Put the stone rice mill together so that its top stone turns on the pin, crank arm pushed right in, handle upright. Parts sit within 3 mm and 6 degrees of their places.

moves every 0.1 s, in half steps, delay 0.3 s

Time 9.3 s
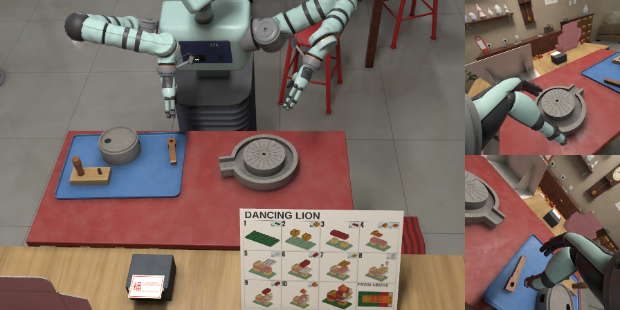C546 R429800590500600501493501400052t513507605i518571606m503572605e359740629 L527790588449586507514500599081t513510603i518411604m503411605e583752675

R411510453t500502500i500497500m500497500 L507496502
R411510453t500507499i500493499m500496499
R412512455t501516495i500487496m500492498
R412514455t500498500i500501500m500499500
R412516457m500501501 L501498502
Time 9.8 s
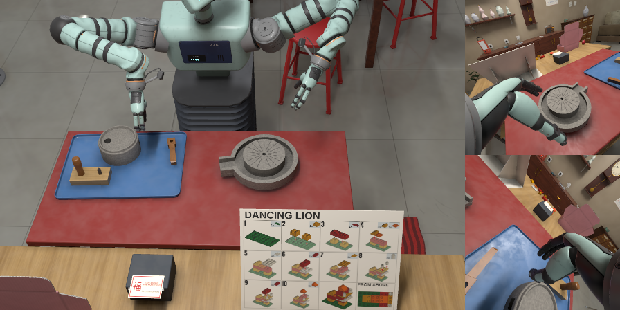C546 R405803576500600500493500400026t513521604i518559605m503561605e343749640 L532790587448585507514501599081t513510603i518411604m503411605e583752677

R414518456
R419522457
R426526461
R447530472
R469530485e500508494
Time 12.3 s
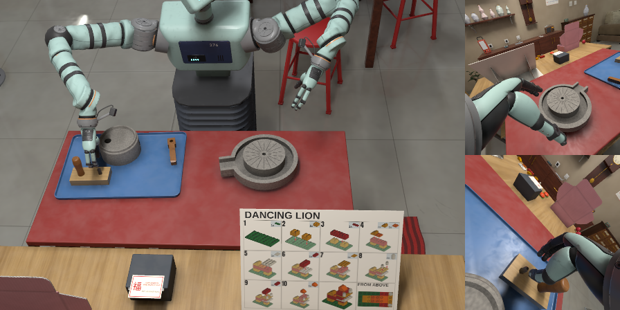C546 R367823557500600500493500400028t513519604i518560605m503560605e335761645 L532790587449586507514501599081t513510603i518411604m503411605e583752677

R501514504t500504500i500495500m500495500
R499502502t500503500i500495500m500495500
Rt500503500i500495500m500495500
Rt500503500i500495500m500495500
Rt500503500i500495500m500495500
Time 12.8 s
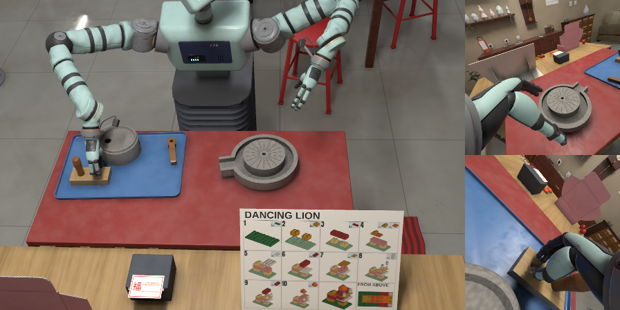C546 R367833557500600500493500400018t513523604i518554605m503554605e335765642 L532790587449586507514501599081t513510603i518411604m503411605e583752677

Rt500504500i500495500m500495500
R501496502i500495500m500494500
Ri500494500m500494500
Ri500498499m500499499
Rt500507498i500496498m500499498
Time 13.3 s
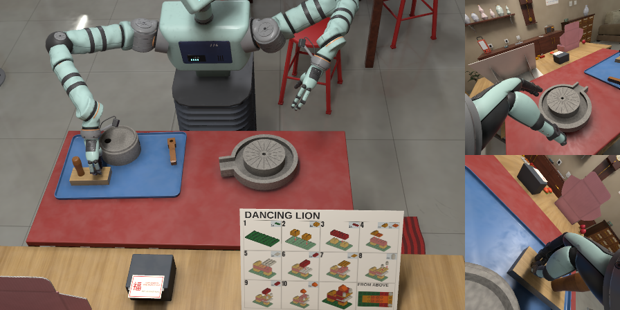C546 R367833557500600500493500400007t513527604i518547606m503547606e335765642 L532790587449586507514501599081t513510603i518411604m503411605e583752677

Ri499497497m500500498
Rt500509498i500496498m500496499
R501494502t501507498i500497498
R501482502i500496499
R503466503t501506499
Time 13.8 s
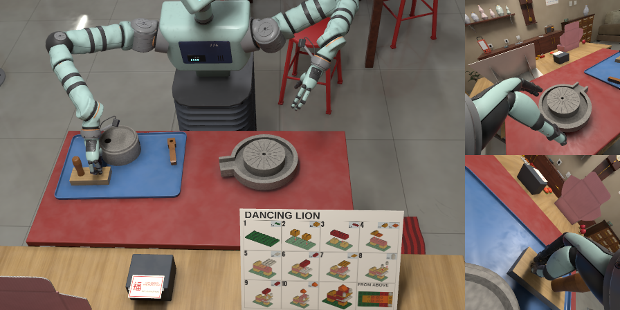C546 R367833557500600500493500400005t513528604i518545606m503546605e335765642 L532790587449586507514501599081t513510603i518411604m503411605e583752677

R519454503499496498500
R543450505499490498500
R570458507500486500500
R588470506500484500500t500507498i499495498e526484466
R597476506500482500500e531484461
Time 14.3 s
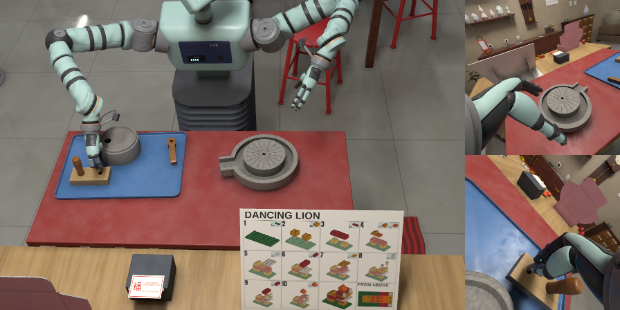C546 R370826557501600500495500400004t513528605i518545606m503545606e335763643 L532790587449586507514501599081t513510603i518411604m503411605e583752677

R597478508500482500500t500508498e533486460
R597480508500484500500e536490457
R597482508500484500500e540490456
R597482508499482498500e545488457
R597484508499482498500m501496498
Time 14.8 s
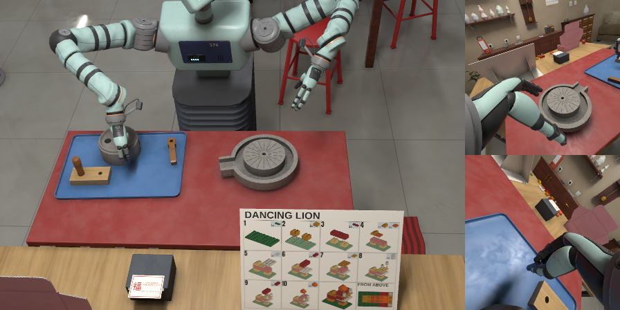C546 R395819558500600500511500401004t513528605i518545606m503545606e341759636 L532790587449586507514500599081t513510603i518411604m503411605e583752677

R597486508500482500500
R597486508500482500500
R597486508499482498500
R595488508499484498500
R595490506499484498500
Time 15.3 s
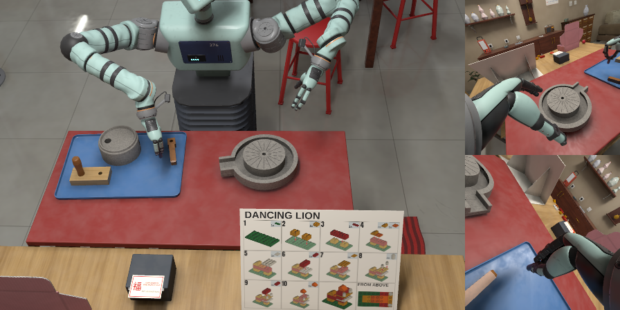C546 R423815559499600500528500404004t514528605i518545606m503545606e354755624 L532790587449586507514501599081t513510603i518411604m503411605e583752677

R597490508499482498500
R597490508498482499500
R595490508498482499500
R595490508499482498500
R595492508499484498500
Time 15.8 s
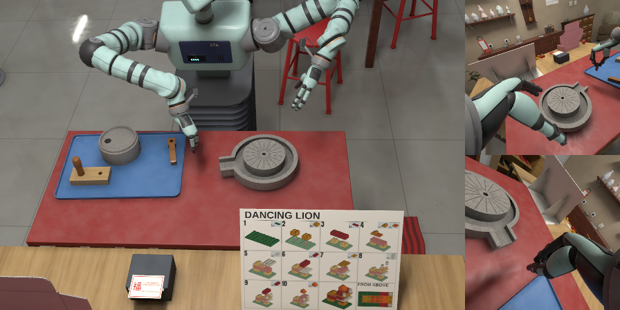C546 R451813560500600500543500410004t514528605i518545606m504545606e372754613 L533790587449586507514501599081t513510603i518411604m503411605e583752677

R595494506498484499500
R597496506498482499500
R597498508498482499500
R595500506498484499500
R590502505498484499500
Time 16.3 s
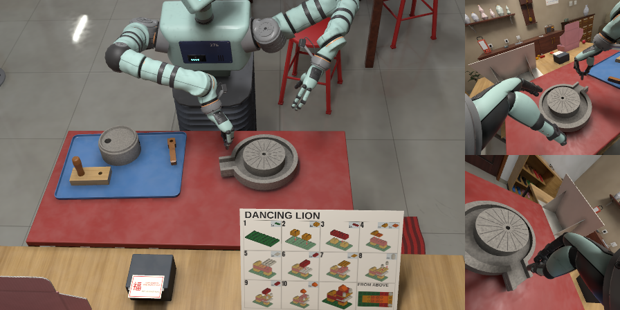C546 R478812562500600500557500418004t514528605i518545606m504545606e393756607 L533790587449586507514500599081t513510603i518411604m503411605e583752677

R580508506499484498500
R555518506499488498500
R528522503498494499500
R508512500
R501502502
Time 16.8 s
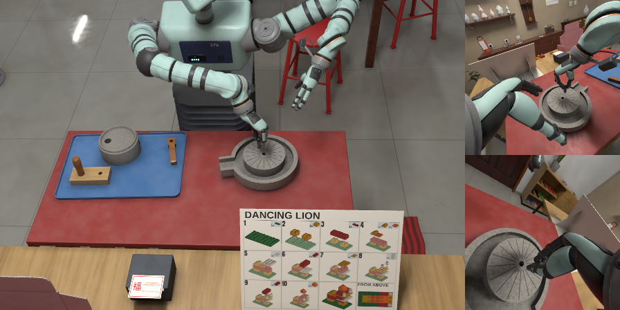C546 R503814563500600501569501428004t514528605i518545606m504545606e416762607 L533790587449586507514501599081t513510603i518411604m503411605e583752677

hold
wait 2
Rt499508497
R494496502
hold
R495496503
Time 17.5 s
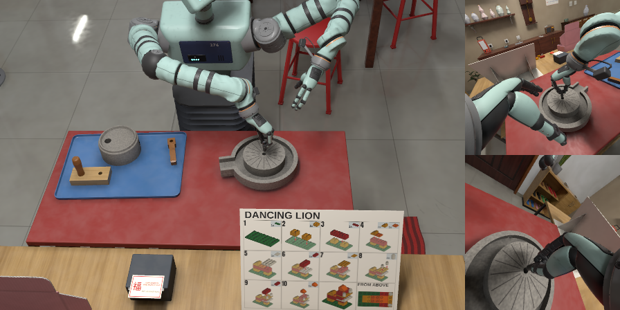C546 R506817563500600500570500429004t514528605i518545606m504545606e420765608 L533790587449585507514501599081t513510603i518411604m503411605e583752677

hold
hold
hold
hold
R499496502
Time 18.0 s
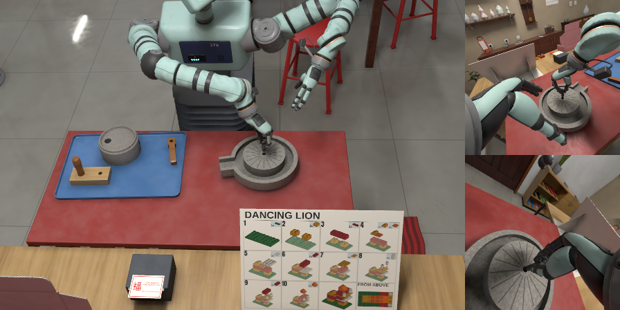C546 R505817563500600500570500429004t513528604i518545606m504545606e420765607 L533790587449585507514501599081t513510603i518411604m503411605e583752677

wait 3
R499500502496500501500
R499504502494500502500
R501506504494500502500
R501508504494500502500
R499508502
R497506503
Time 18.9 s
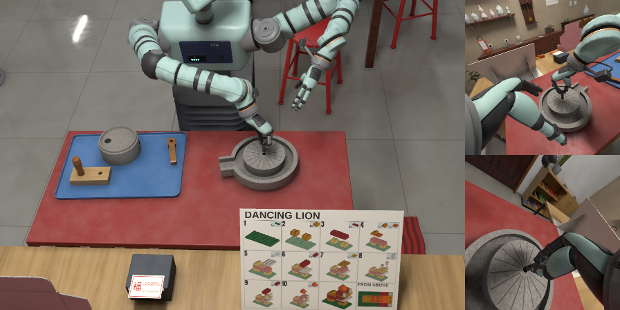C546 R506818563500600497571498429004t513528604i518545606m504545606e420765608 L533790587449585507514501599081t513510603i518411604m503411605e583752677

R497506503
R499506502
R499506502
R497506503
R497506503
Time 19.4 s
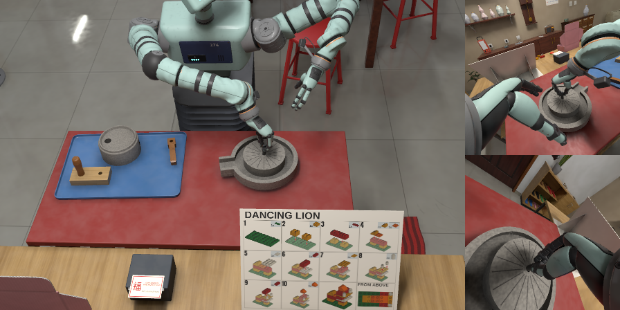C546 R506821563499600495570497429004t513528604i518545606m504545606e420766607 L533790587449586507514501599081t513510603i518411604m503411605e583752677

R499506502
R499506502
R499508502
R499508502
R497506503
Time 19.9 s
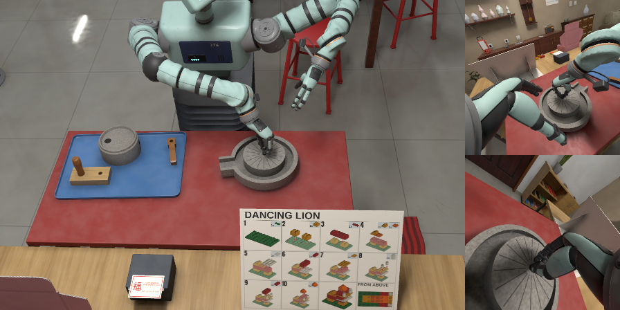C546 R506823563499600495571497429004t513528604i518545606m504545606e421767607 L533790587449586507514501599081t513510603i518411604m503411605e583752677

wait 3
Rt500504499i500498499m500498499
Rt500501500i500499500m500499500
Rt500499500i500501500m500501500
Rt500498500i500502500m500502500
Rt500498500i500502500m500503500
Rt500497500i500503500m500503500
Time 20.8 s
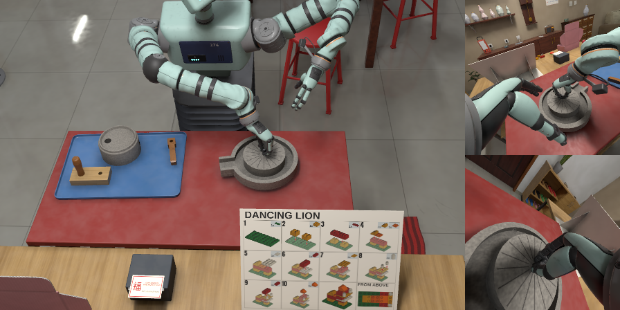C546 R506826563499600495571497429005t513528605i518545606m503545606e421768607 L533790587449585507514501599081t513510603i518411604m503411605e583752677

Rt500496500i500507500m500507500
Rt500498500m500506499
Rt500501500m500504499
hold
R499490502t500498500i500505500m500504500
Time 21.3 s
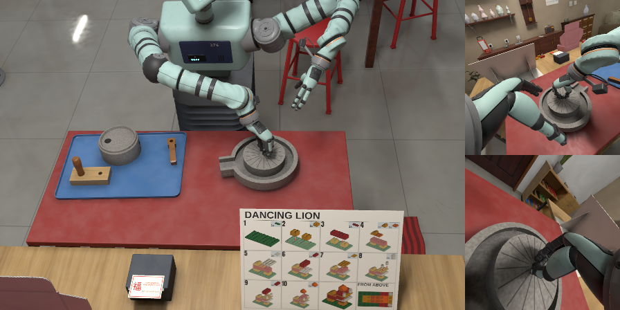C546 R506826563499600495571497429012t513524605i518549606m503549606e421768607 L533790587449585507514501599081t513510603i518411604m503411605e583752677

R499478502t499491500i500510500m500510500
R499464502t499486500i500515500m500515500
R497454505t500482500i500517500m500518500
R497448503t500481500i500518500m500518500
R499450502t500482500i500518500m500518500
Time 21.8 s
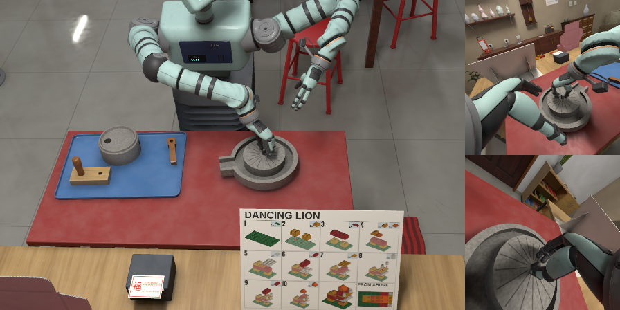C546 R506824563499600495571497429022t513522605i518557606m503557606e421767607 L533790587449585507514501599081t513510603i518411604m503411605e583752677

R499464502t500483498i500513499m500517499
R497484503i500510498
hold
Rm500502500
R499496502
